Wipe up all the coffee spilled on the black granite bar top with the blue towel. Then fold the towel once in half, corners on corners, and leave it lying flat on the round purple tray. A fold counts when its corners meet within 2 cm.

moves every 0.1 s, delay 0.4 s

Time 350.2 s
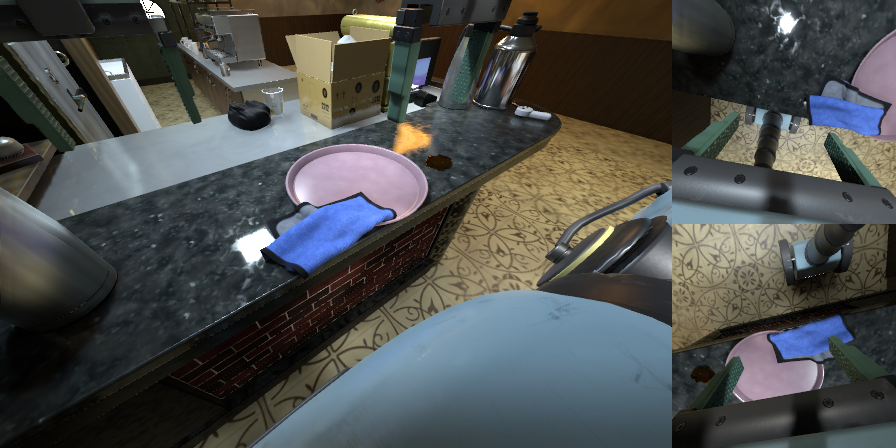C545 R529525327499600499418499443110e599484304 L446526312500600499582500557110e411485247

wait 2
R499501501500502500500
R498502502500505500500
R497503504500508501500
R496505506501511501500
R495506507501514501500e497500503
R494507508501518501500e497501505
R493509511501521502500
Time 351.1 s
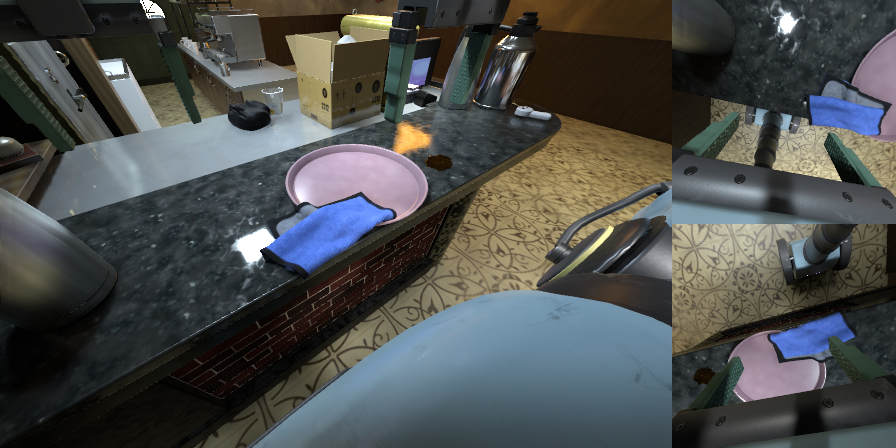C545 R529526328499600500414499449110e599484304 L446526312500600499582500557110e411485248

R492510512501523502500
R492511513501525503500e495498503
R491512514501527503500e495500506
R491514516501530503500e494500506
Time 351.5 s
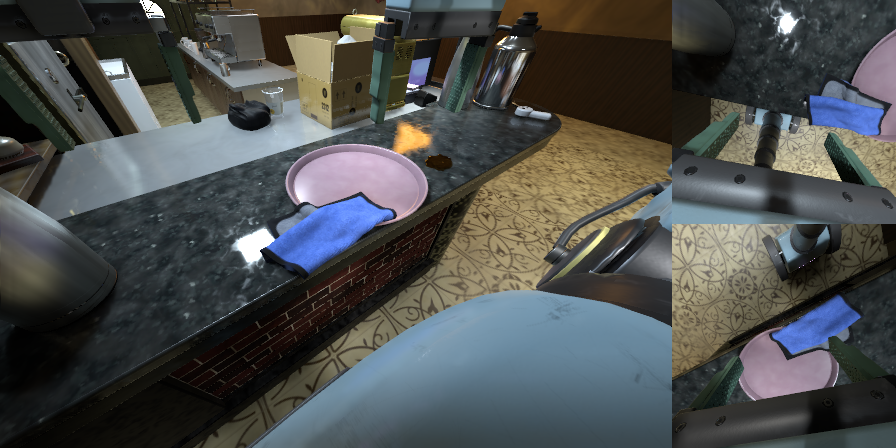C545 R526530331497600501404498473110e597483305 L446526312500600499582500557110e411485247

R491515517501532504500e493498505
R491516517501533504500e493498505
R492516517501534504500e493498505
R492517518500535505500e493499506
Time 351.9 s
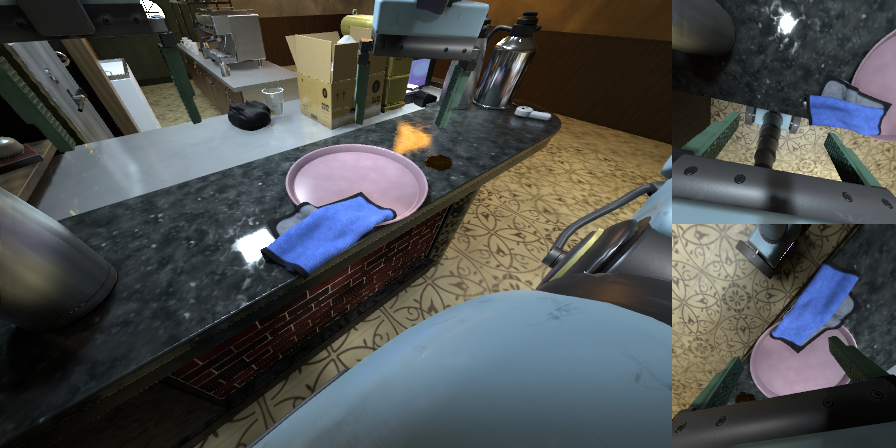C545 R522535337495600504401494514110e594482307 L446526312500600499582500557110e411485247

R493518518500535505500e492499506
R493519518501536505500e492499506
R493518518501536506500e492499506
R494518517500536507500e492500506
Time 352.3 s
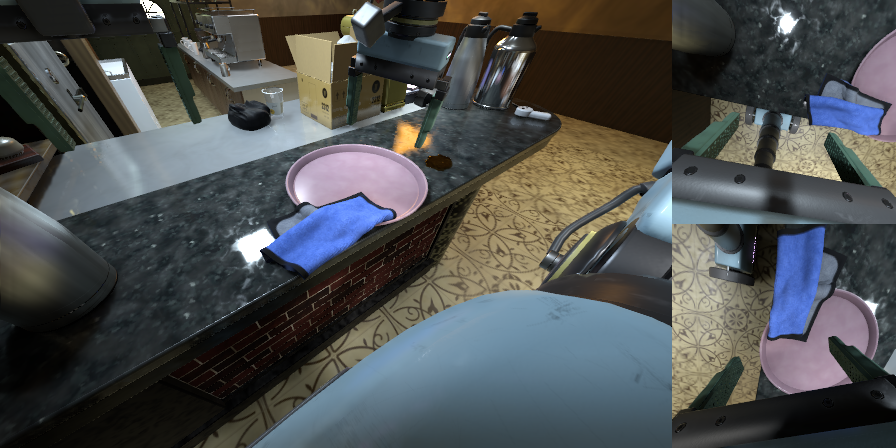C545 R519542345492599508421488561110e591482309 L446526312500600500582500557110e411485248

R495519517500536507500e492500506
R496519517500535507500e491500506
R496518516500534507500e491500506
R497518515500532507500e492500506
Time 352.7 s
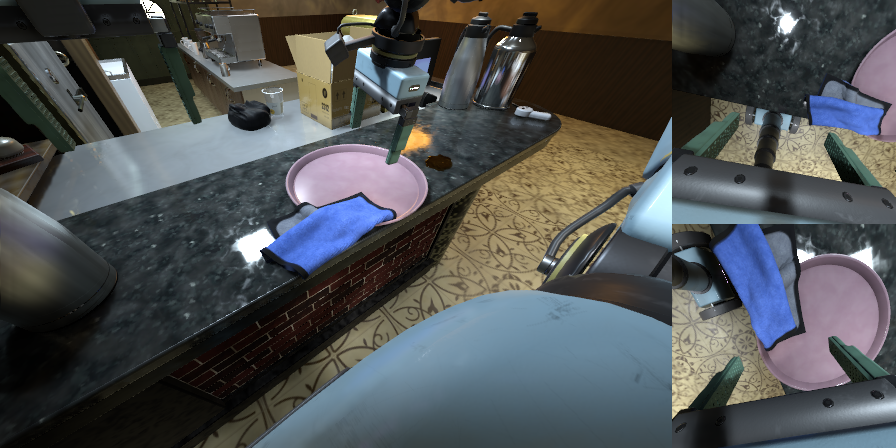C545 R516550352490599513459484590110e588481312 L446526312500600500582500557110e411485248

R498517514500531507500e492500506
R498517513499529507500e492500505
R498516511499527507500e493501505
R499515510499525507500e494501504
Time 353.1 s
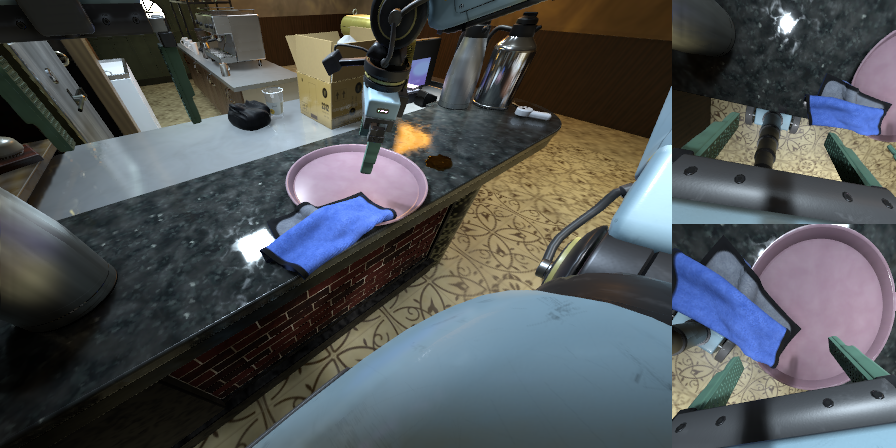C545 R515558359488598518511483598110e584481314 L446526312500600499582500557110e411485248

R499513509500523507500e494501504
R499512508500521506500
R500511507499519506500
R500509506499516505500
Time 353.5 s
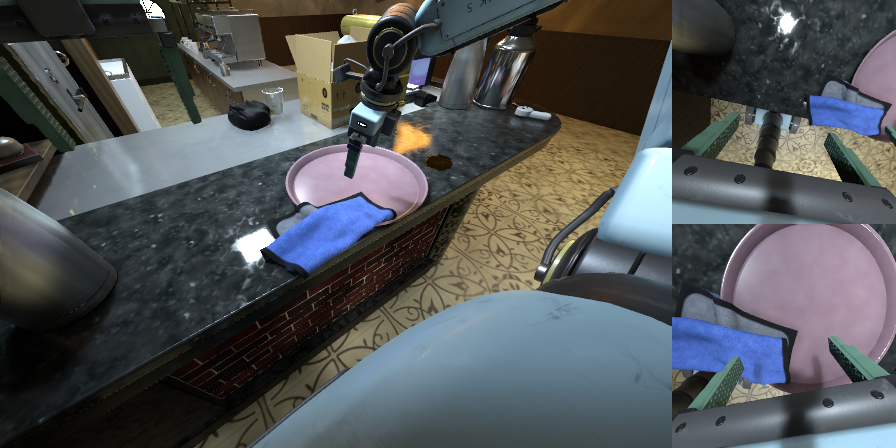C545 R514565364487597522552488584110e580481317 L446526312500600499582500557110e411485247

R500508505499513504500
R500507504499511504500e498503503
R500505503500508503500e500503503
R500503502500505502500
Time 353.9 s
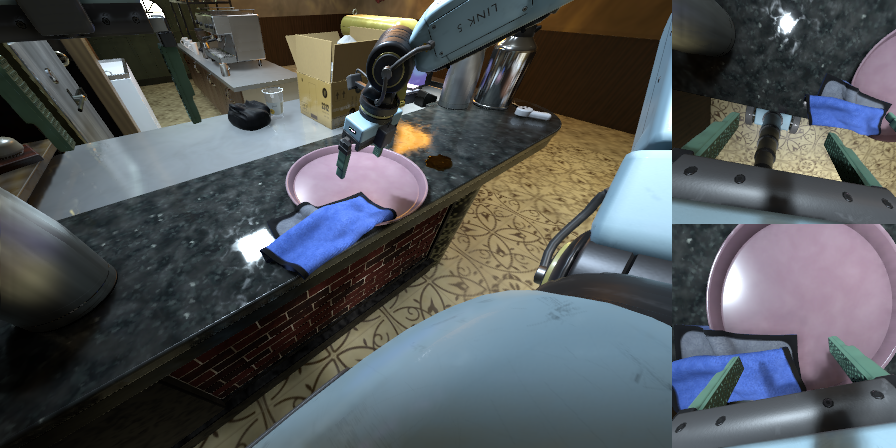C545 R514571368485596525578496562110e577481319 L446526312500600499582500557110e411485247

R499501501500503501500
hold
R500500500
hold
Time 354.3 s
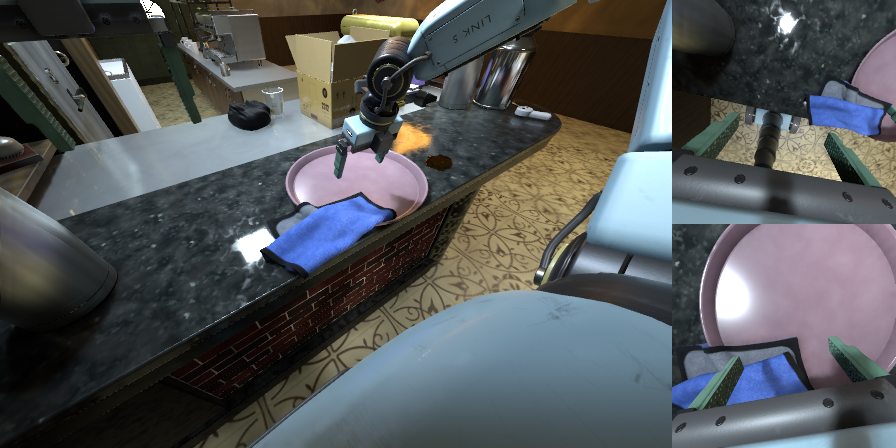C545 R514573369484595526585500552110e576482320 L446526312500600500582500557110e411485247

hold
R500507500500499500490e503508505
R500517500500499500465e504515510
R500529500500499500500e498516513
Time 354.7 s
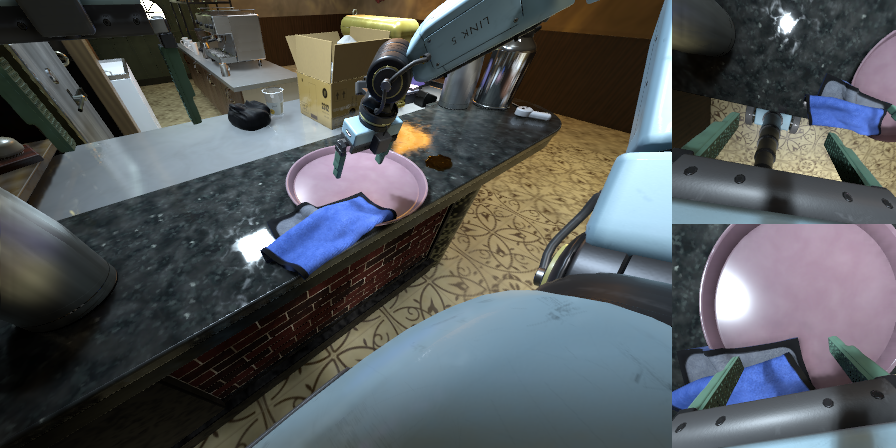C545 R514573369484595527586500551110e576482320 L446526312500600499582500557110e411485248

R499538500500498500466e491515515
R499538500500498500500e495520516
R500533500500498500500e498521514
R501525500
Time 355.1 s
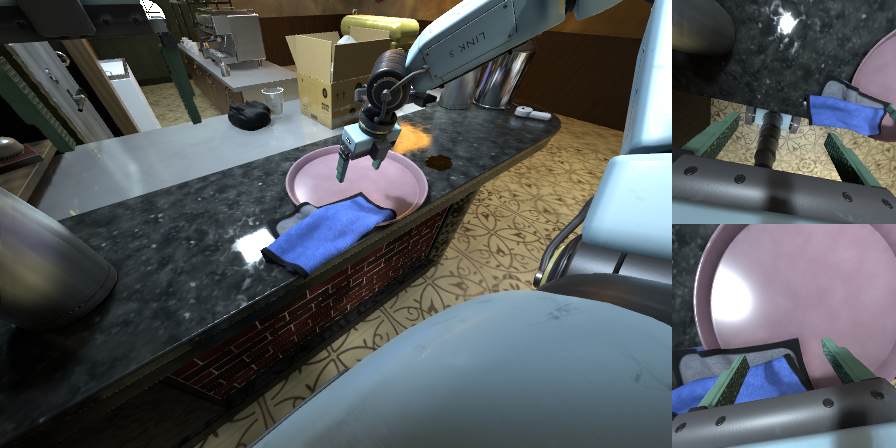C545 R514580369484595527585500552080e576487323 L446526312500600499582500557110e411485247

R500518500
R499511500
R500509499
hold
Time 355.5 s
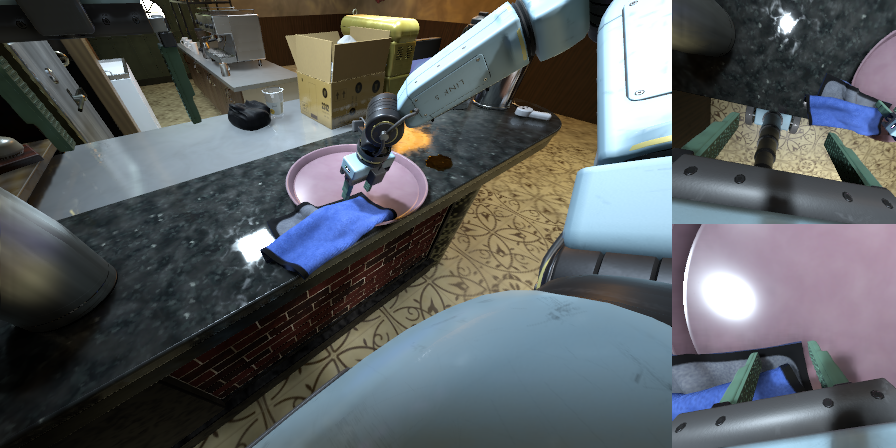C545 R514595369483595526584500554060e574494329 L446526312500600499582500557110e411485247

hold
hold
hold
R502506500500501498485
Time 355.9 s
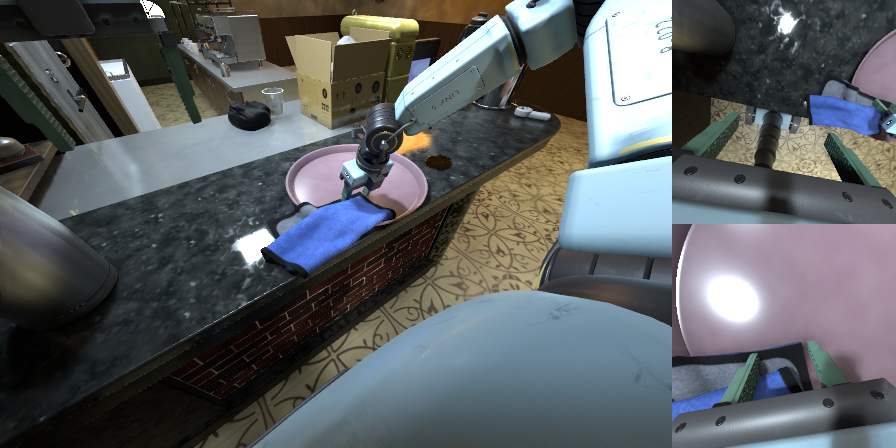C545 R513596370482595526584501554059e574495330 L446526312500600500582500557110e411485248

R502504500499501498470
R502503501500502498500
R503503501500502499490
R503503500500500499490
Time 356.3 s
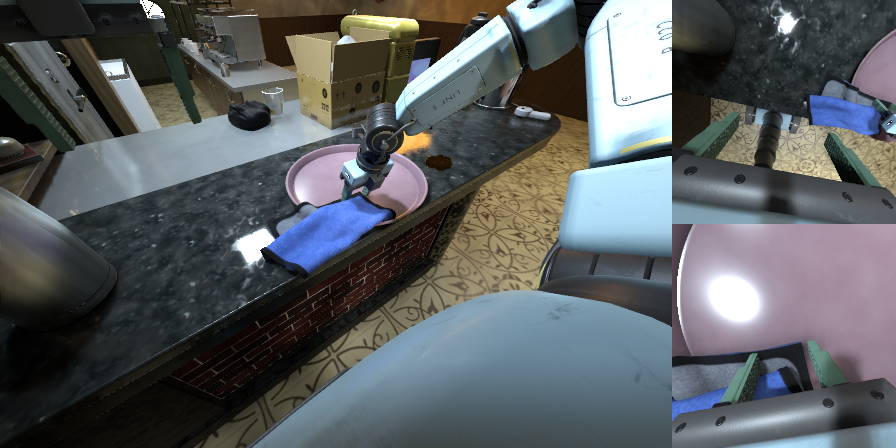C545 R513596369481595526584502554054e574495330 L446526312500600500582500557110e411485248

R502503501500499498490
R502503501500499498490
R502504501500499498490
R502504500500499499490
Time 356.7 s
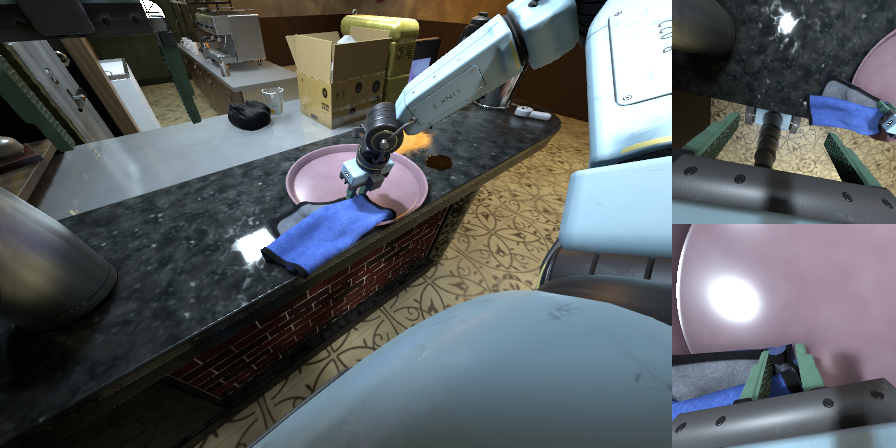C545 R513596369482595526585502553030e574495330 L446526312500600500582500557110e411485248

R502503501500500499491
R504500502500500499494
R506496503500500499495
R509489507
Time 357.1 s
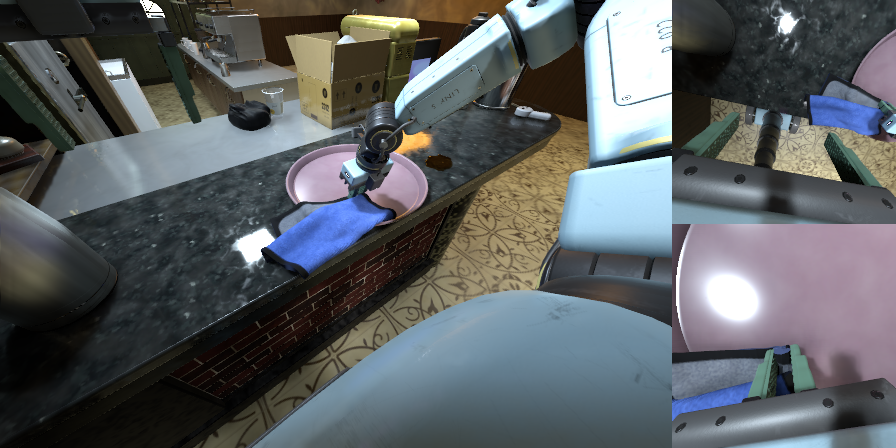C545 R513596369482595526584501554011e574495330 L446526312500600500582500557110e411485248

R513484511
R520484516
R527487521
R531491524501501499500
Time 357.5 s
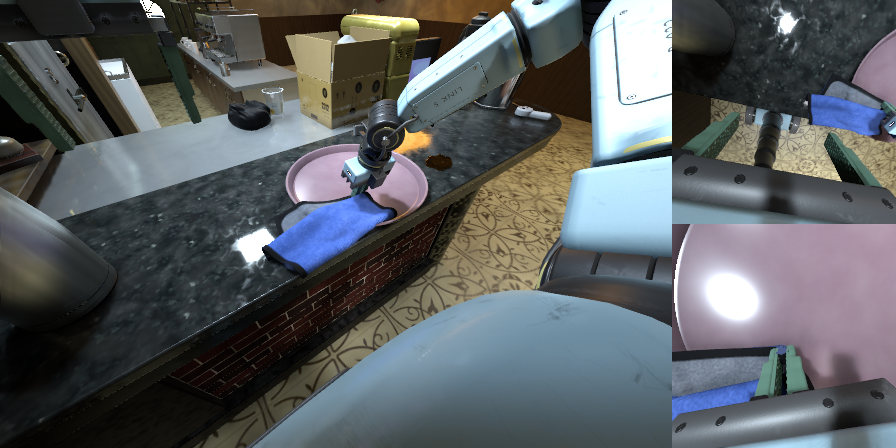C545 R515594371483595526584500554007e576495329 L446526312500600499582500557110e411485247

R533494525502502498500
R534496525503502496500
R535498525504503495500
R535500524504504495500
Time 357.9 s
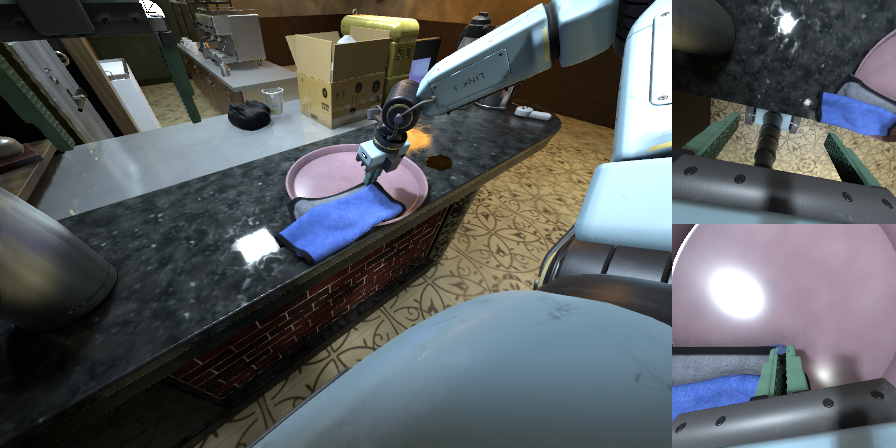C545 R526588379484595526584499554007e586497325 L446526312500600499582500557110e411485247

R535500524505504495500
R536500525505504495500
R535499525505504495500
R535500525504504495500
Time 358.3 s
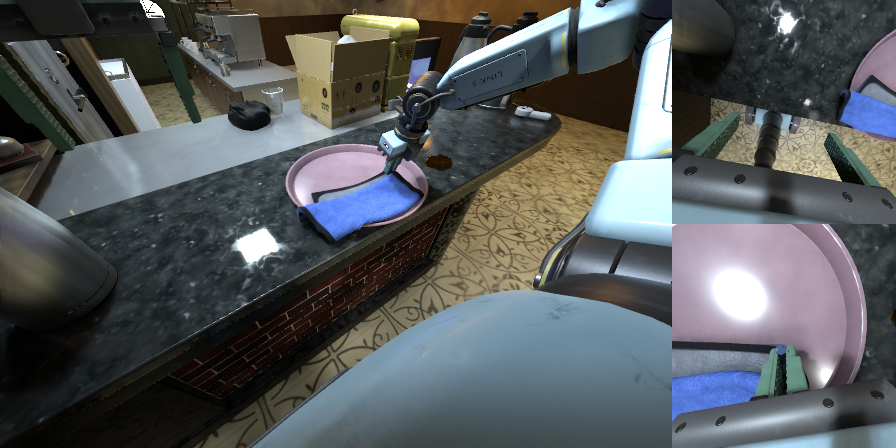C545 R541587390491594532586492550007e591500324 L446526312500600499582500557110e411485248

R534500525504503495500
R532501527503502496500
R528501530502502498500
R526502533
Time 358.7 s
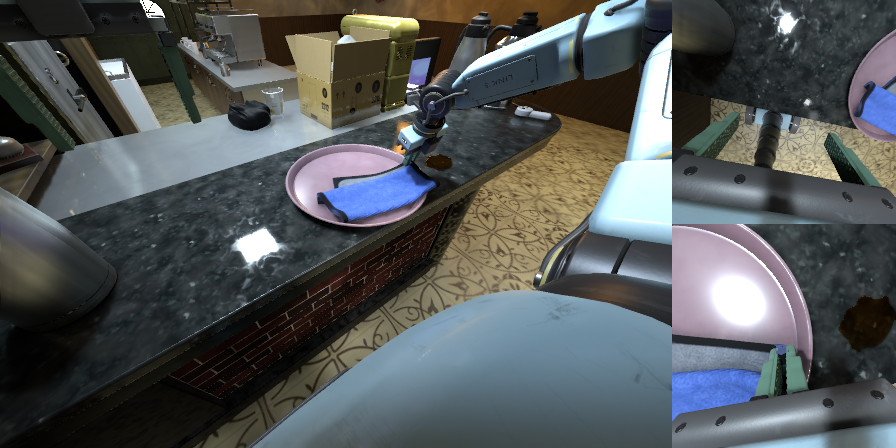C545 R557587401499593538588482545007e593502323 L446526312500600500582500557110e411485248

R524503534501500499500
R521505531
R517507528501500500500
R514511523
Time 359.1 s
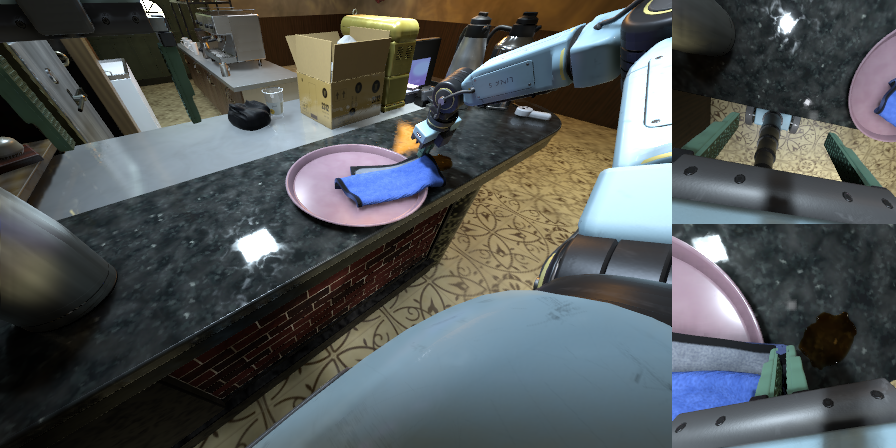C545 R570588413503591540588478542007e592508327 L446526312500600500582500557110e411485248

R512513519
R508510514
R505507509
hold
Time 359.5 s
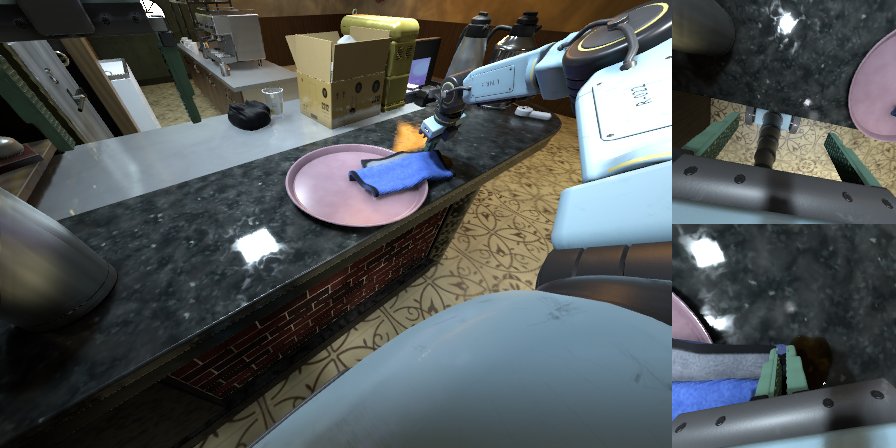C545 R578590424504591540588478542007e587514332 L446526312500600500582500557110e411485247

hold
hold
hold
hold
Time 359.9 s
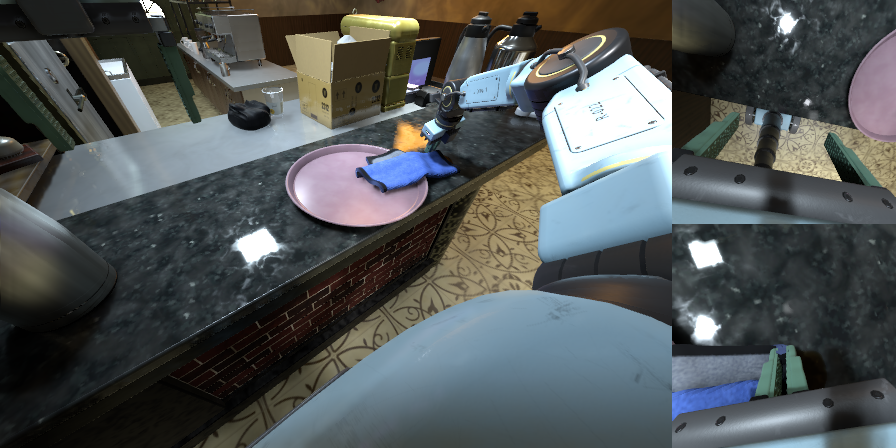C545 R581594429504591541588478542007e581521336 L446526312500600500582500557110e411485247

hold
R500500501500500500504
R500499501500500500519
R500498501
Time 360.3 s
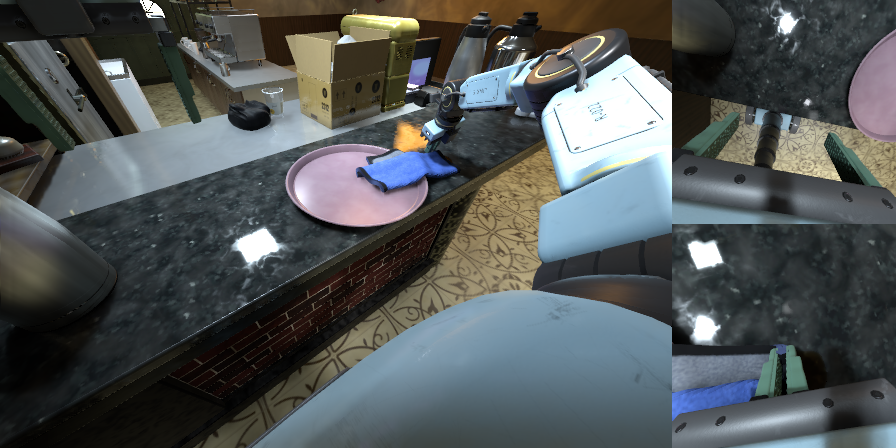C545 R581594429504591541588477542007e581521336 L446526312500600499582500557110e411485248

R500496500500500500513
R500492497
R500487493
R499479488
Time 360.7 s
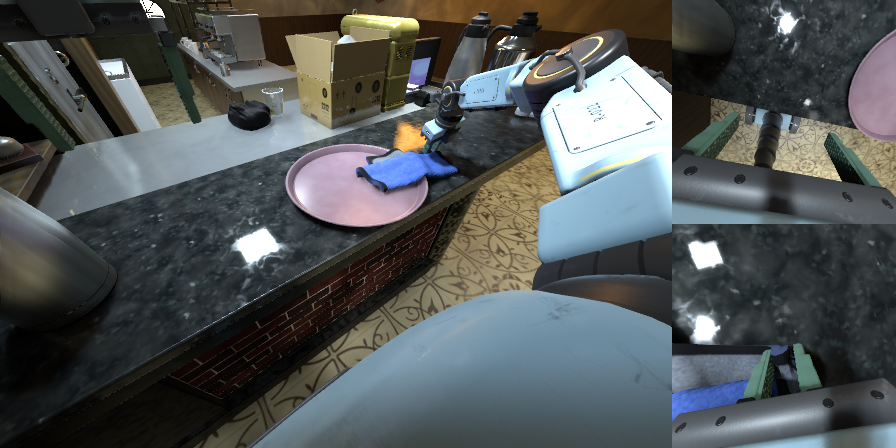C545 R581594430504591541588477542026e581521336 L446526312500600499582500557110e411485247

R499473485
R499476487
R499484490
R499492495
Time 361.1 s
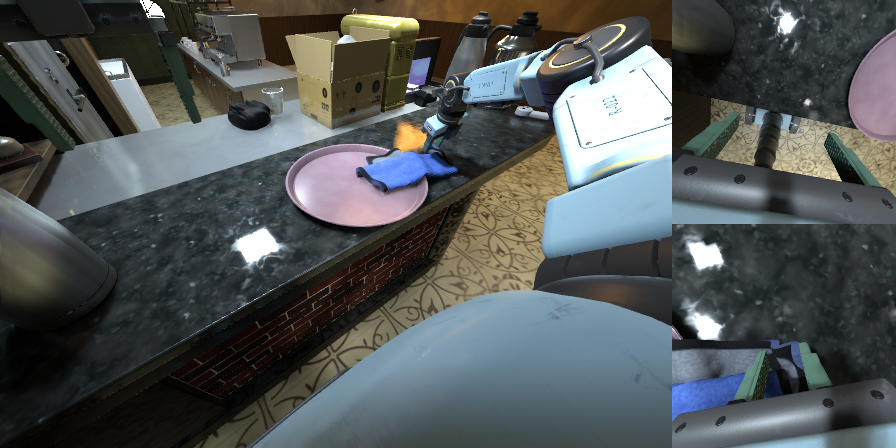C545 R581588427504591541588478542039e585516333 L446526312500600499582500557110e411485247

R500497499500500499500
hold
hold
hold
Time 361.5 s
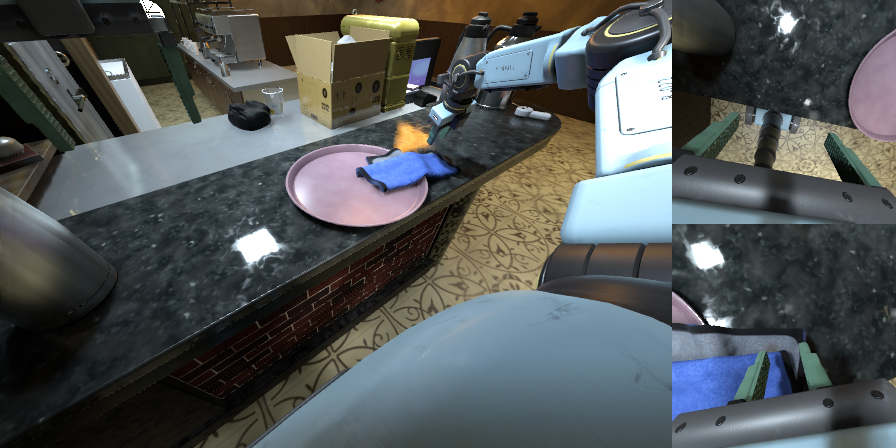C545 R580581423503591541588478542039e590511329 L446526312500600499582500557110e411485248

R501500499500501500500
R505500496e507503498
R511499492499502500500e513505493
R516499488499503500500e518506490
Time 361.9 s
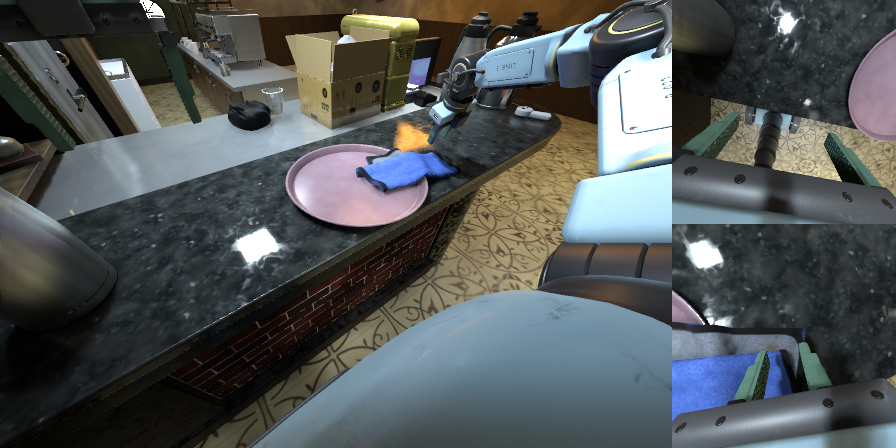C545 R580580423504591541588477542039e590511329 L446526312500600499582500557110e411485248

R518500485499504500500e522509487
R519501483499505499500e523512486
R517502482499505499500e523516485
R513503483500505500500e523521484
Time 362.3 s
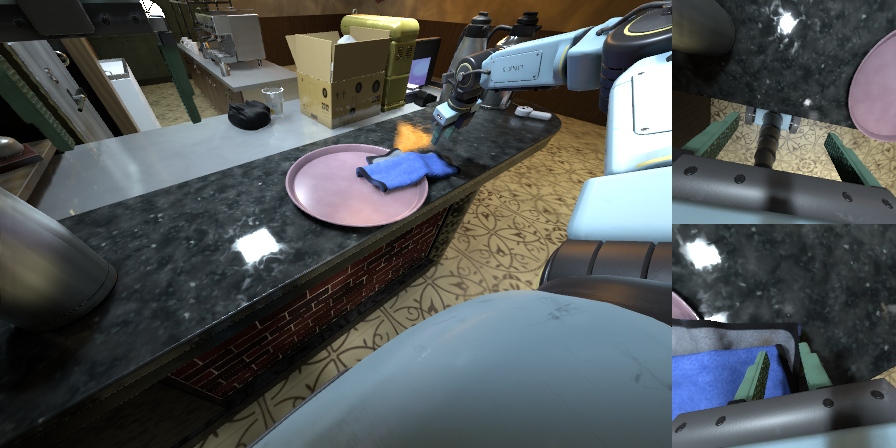C545 R584580419505591540589477539039e595512326 L446526312500600499582500557110e411485247

R508504484501505500500e520524486
R502503487503506500500e517529487
R496500491505506500500
R490498495506505500500
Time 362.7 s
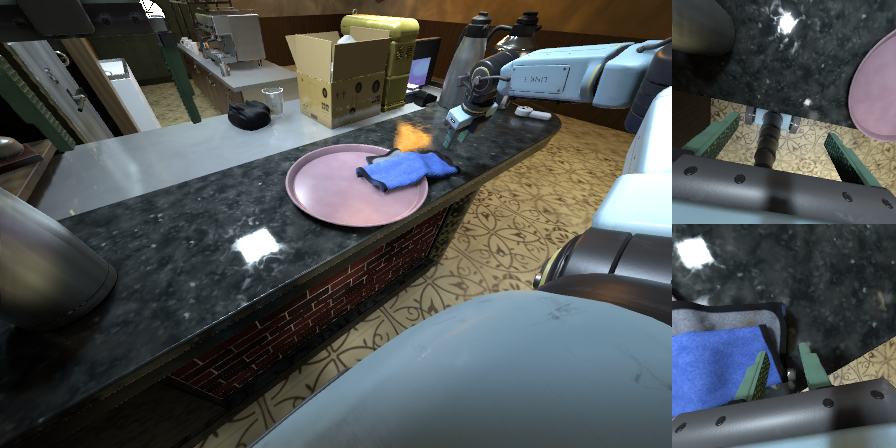C545 R591581412509592539592477533039e605519319 L446526312500600499582500557110e411485248

R486495499507505500500e502530496
R484492500508505501500e499525499
R483489501508504501500e496525501
R484489502507503501500e494522503
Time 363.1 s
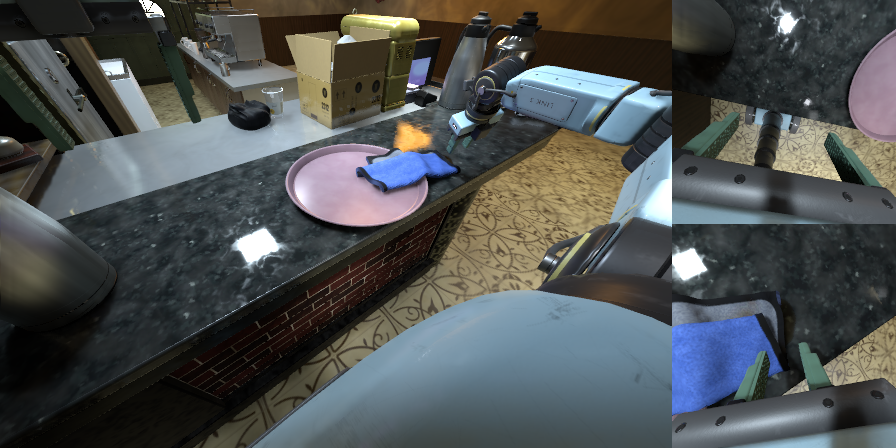C545 R589581408511589544594476524039e611534314 L446526312500600499582500557110e411485248

R487490503506503502500e494516503
R491493502504502501500e496509502
Re498505501
hold
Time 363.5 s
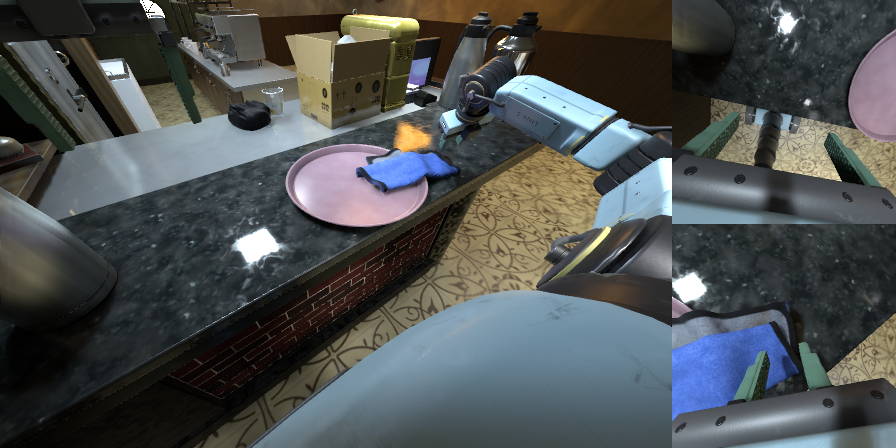C545 R581577408513583554596475516039e609545315 L446526312500600499582500557110e411485248

hold
hold
R500500500
R500504500500500500487
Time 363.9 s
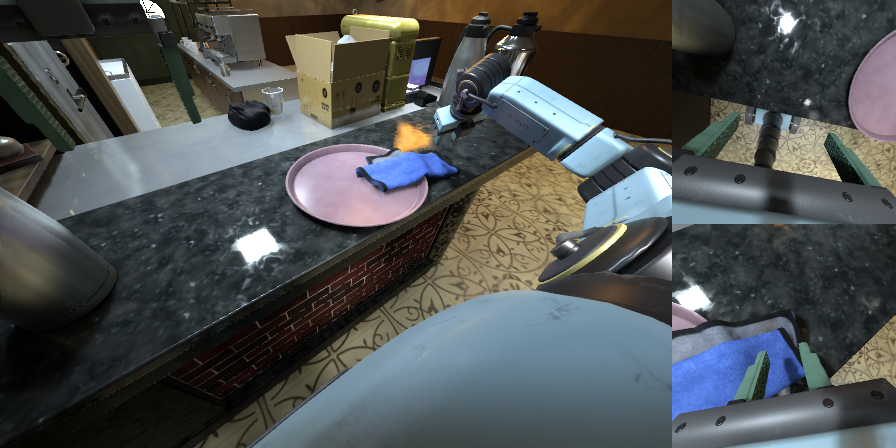C545 R579575409514581556596475513039e608547315 L446526312500600499582500557110e411485248

R500512500
R500523500500500501476
R500533501
R500535501500500500488
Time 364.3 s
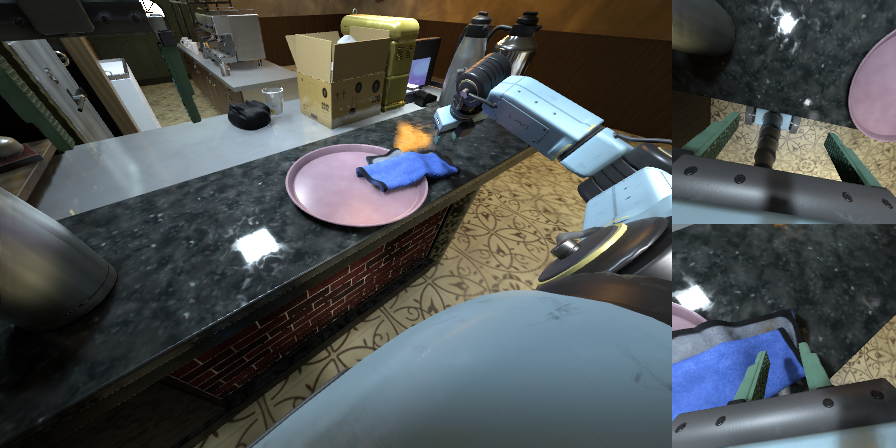C545 R579575409514581556596475513030e608548315 L446526312500600499582500557110e411485248

R499529500
R499519500
R500512500
R500507500
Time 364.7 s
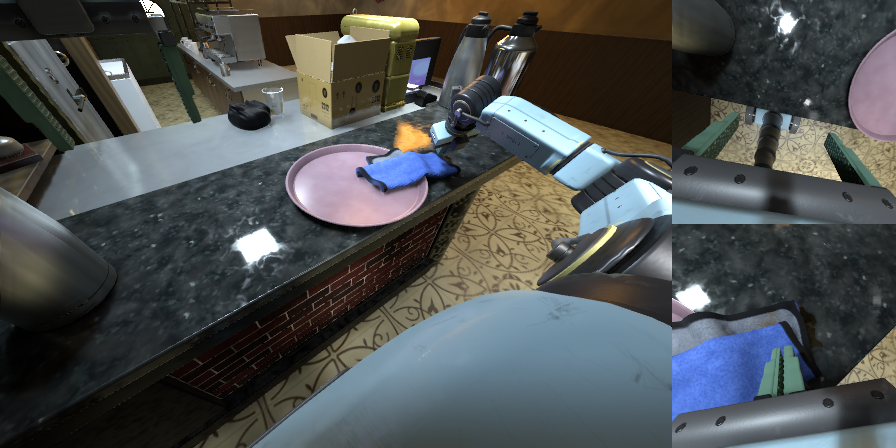C545 R579588409513582556596476513000e608554314 L446526312500600499582500557110e411485247

hold
R500502500
hold
hold
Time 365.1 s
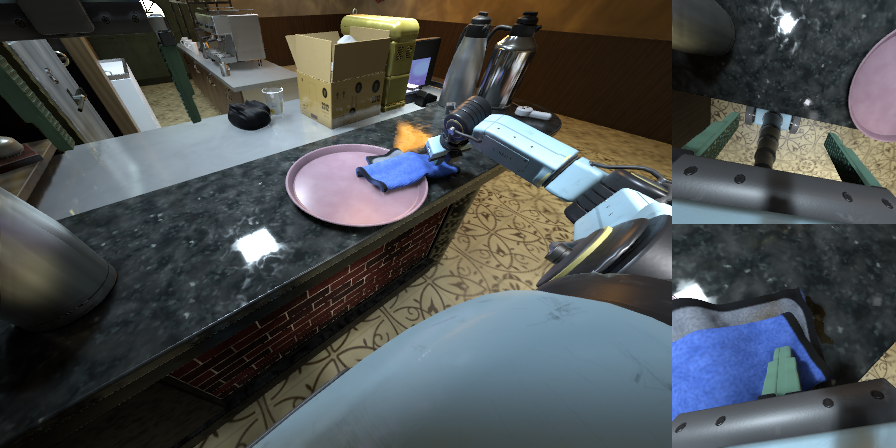C545 R579594409513581557596476513000e607556313 L446526312500600500582500557110e411485248

R504502493
R508503486
R508504484
R505504489
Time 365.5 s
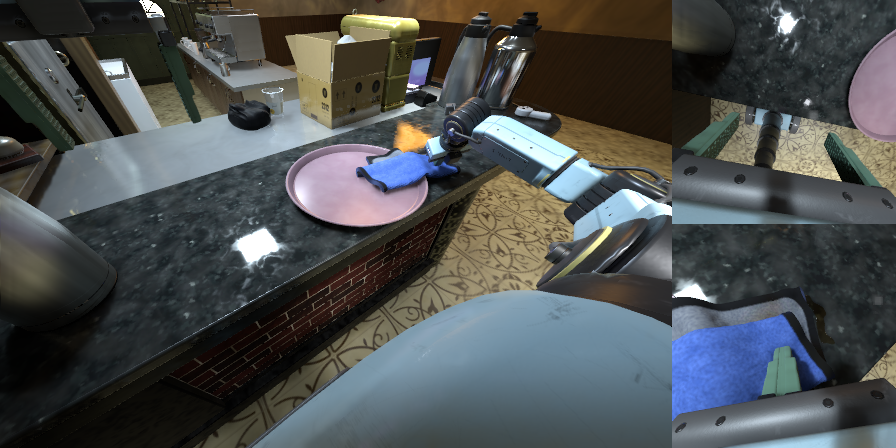C545 R579594409513581557596476513000e607556313 L446526312500600500582500557110e411485248

R496503504
R487503519
R484503526500501500500e480498524
R483503528e473513523
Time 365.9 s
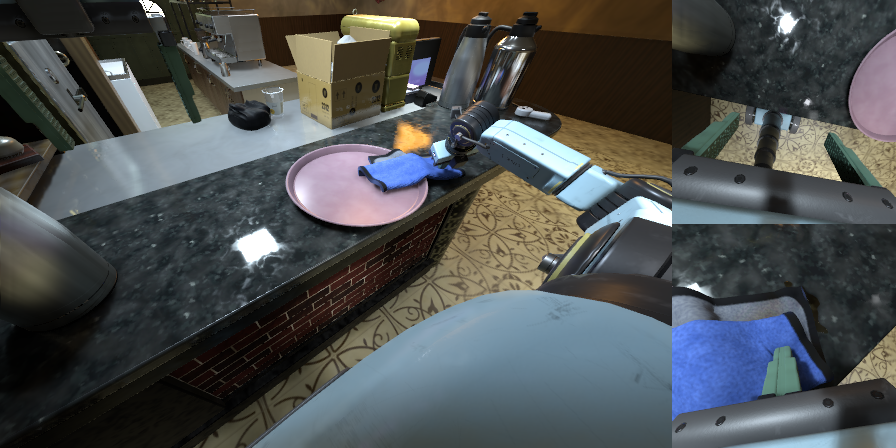C545 R582594404513581557596476513000e611558308 L446526312500600500582500557110e411485248

R481503528
R483503528499500501500
R493503526
R506503522
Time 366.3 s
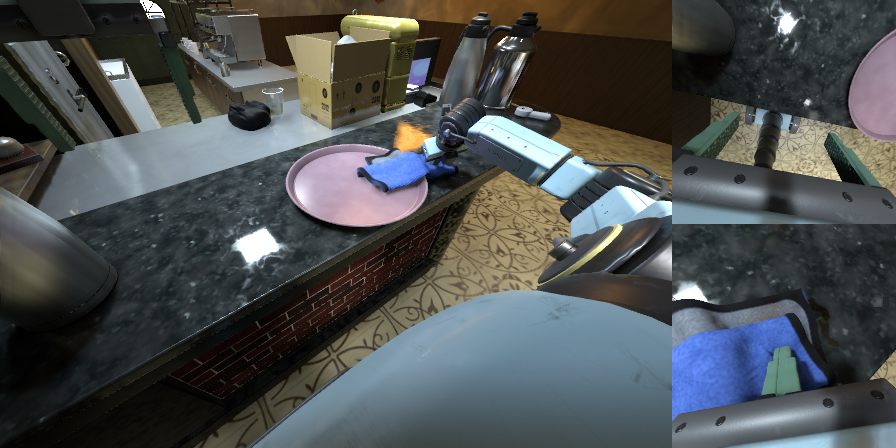C545 R575594413514581557596475512000e603557317 L446526312500600500582500557110e411485248

R516503511
R522503499
R524503486
R522503477
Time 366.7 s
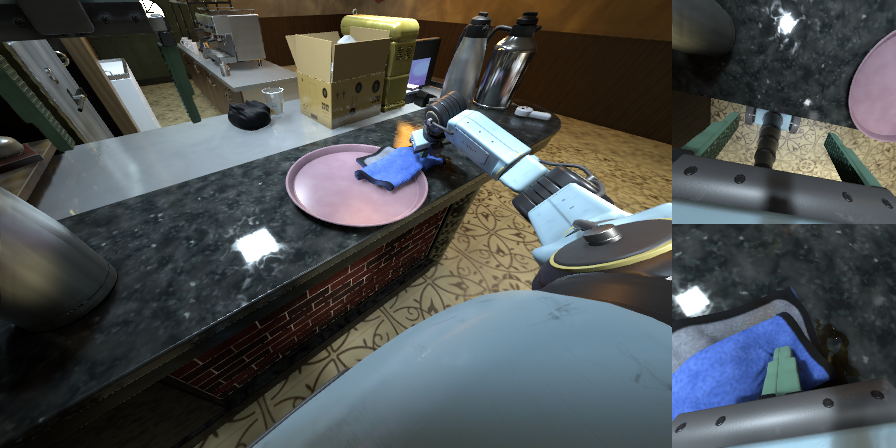C545 R572594424513581557596476512000e593561325 L446526312500600500582500557110e411485248

R520502473e532482477
R517503474e527486477
R516503475499499500500e520500477
R517503476e515511477
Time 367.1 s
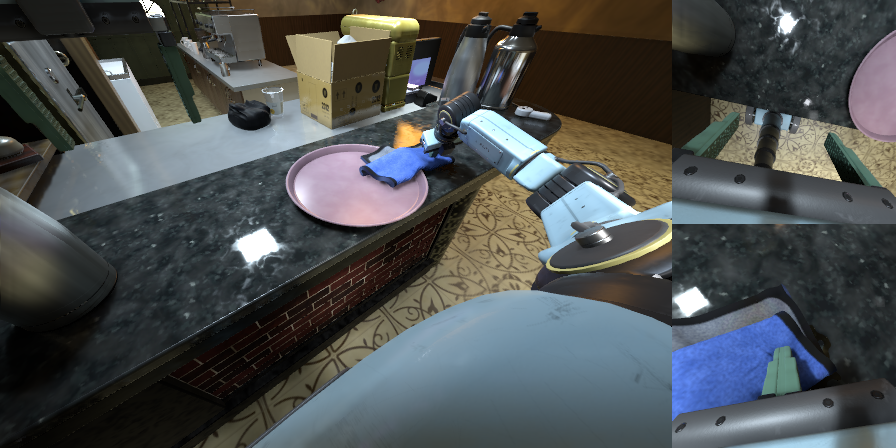C545 R580594421513581557596476512000e598558321 L446526312500600499582500557110e411485248

R523503487e509509484
R525503502
R515503515
R502503523
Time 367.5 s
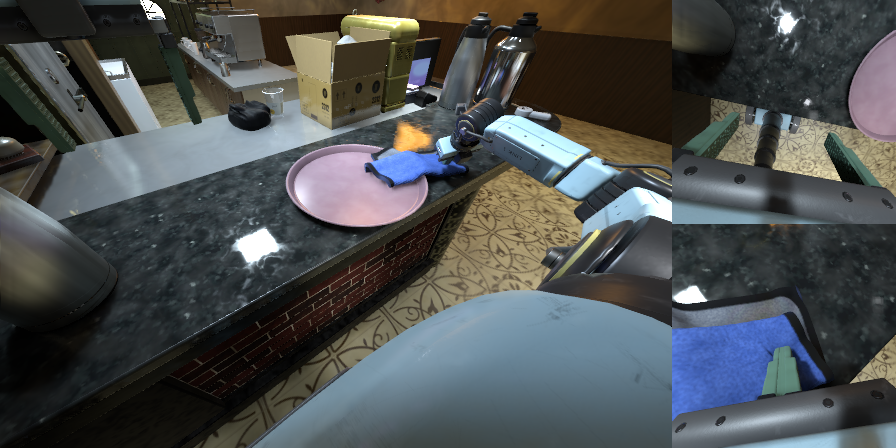C545 R589594409512581557596476513000e611556309 L446526312500600499582500557110e411485248

R494503524
R491502524
R486503525500501500500
R482503527
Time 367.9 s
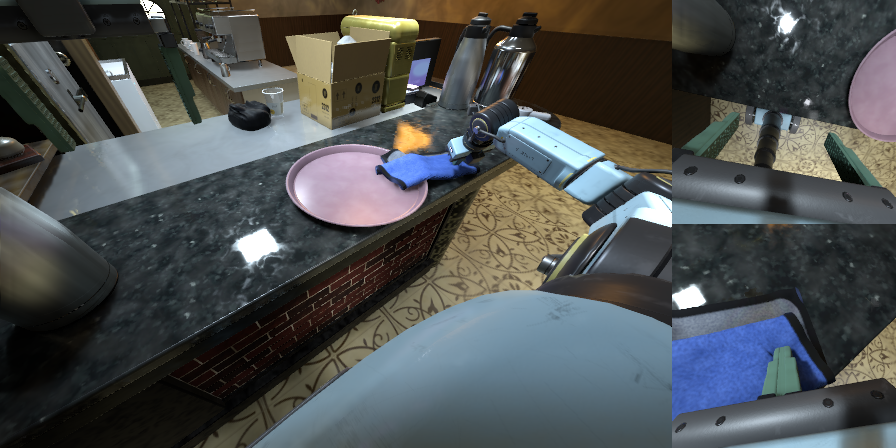C545 R595595412512581557596476513000e611555309 L446526312500600500582500557110e411485248

R482503527
R485503527
R494503525
R509503520
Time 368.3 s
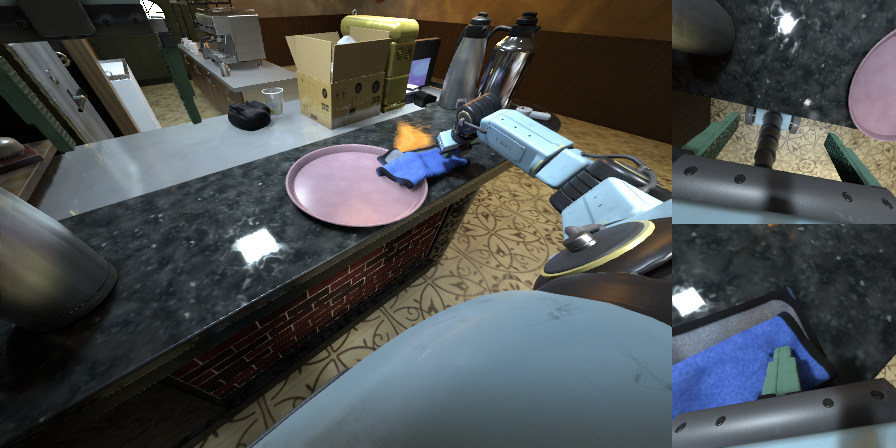C545 R589594424513581557596476512000e600556321 L446526312500600500582500557110e411485248

R520503509
R524503494
R524503481
R522503474
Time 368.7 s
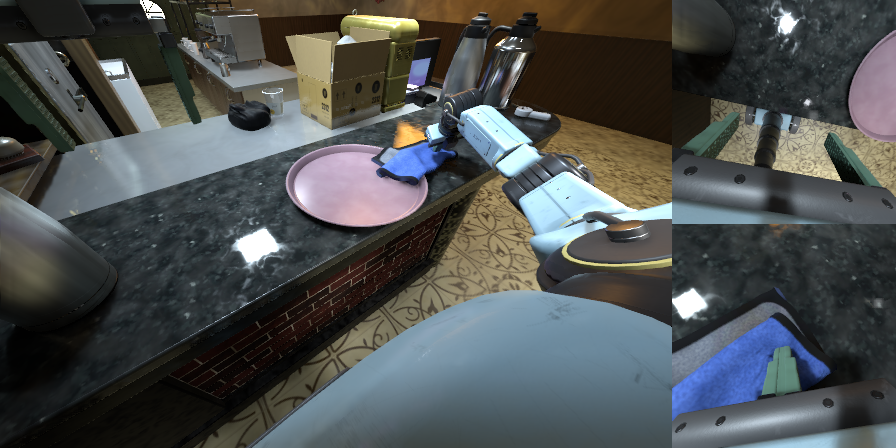C545 R587594434513581557596476512000e588557329 L446526312500600500582500557110e411485248

R519503473e535491475
R517503475e530488477
R515503477e524490479
R513502479499499500500e520492481
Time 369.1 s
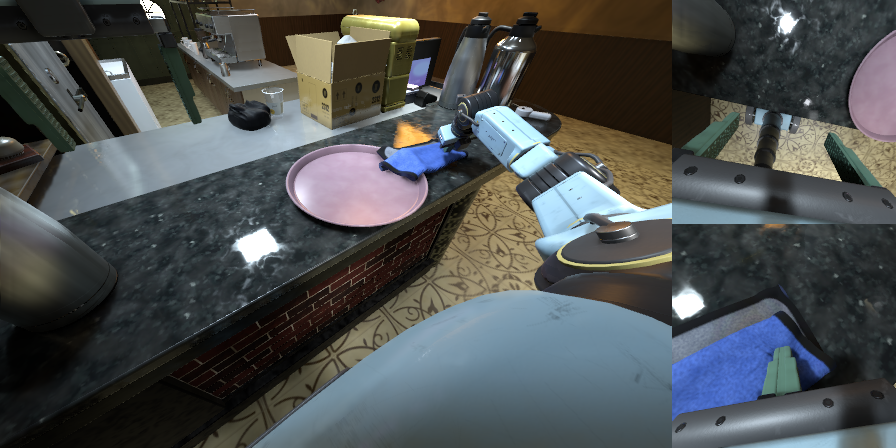C545 R596594428513581557596476512000e598555323 L446526312500600499582500557110e411485248

R511502482e515495485
R507498489e508497492
R503492495
R500485499
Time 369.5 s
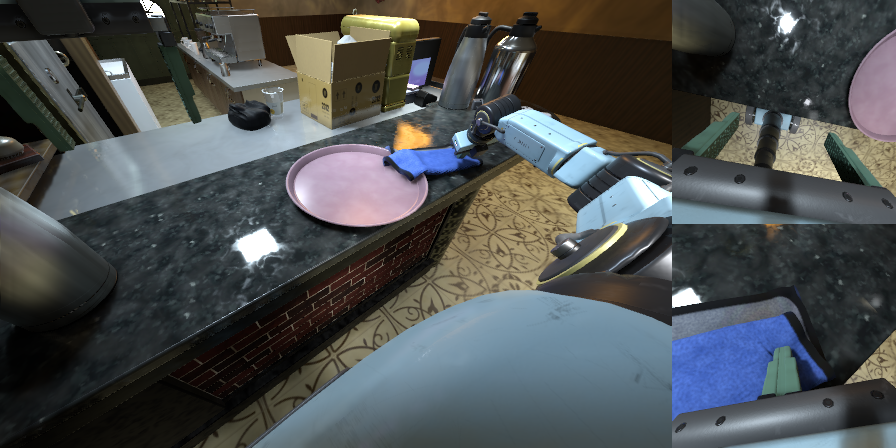C545 R603594418513581558596476512000e609550313 L446526312500600499582500557110e411485248

R500480500
R500481500
R500487499
R499493500
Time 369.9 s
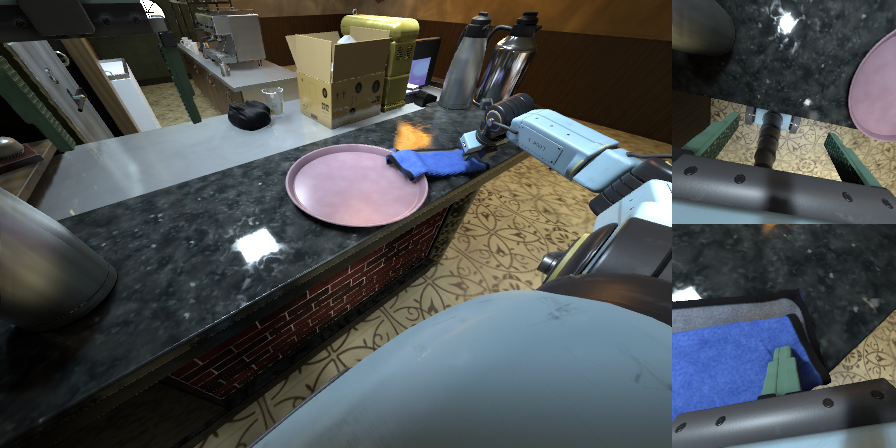C545 R605592415513581557596476512000e611550311 L446526312500600499582500557110e411485247

hold
hold
hold
R492501499
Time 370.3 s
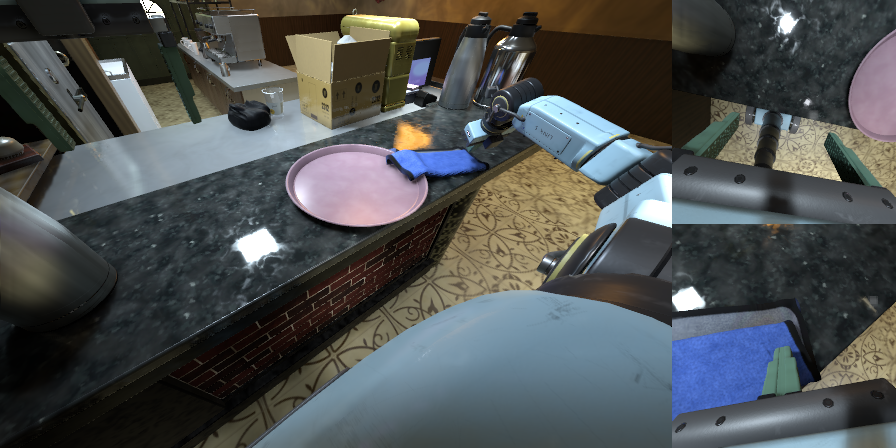C545 R605585415513581557596476512000e612547311 L446526312500600499582500557110e411485248

R482503497502500499500
R469505495503500498500
R460507493504500499500
R460509493504500499500
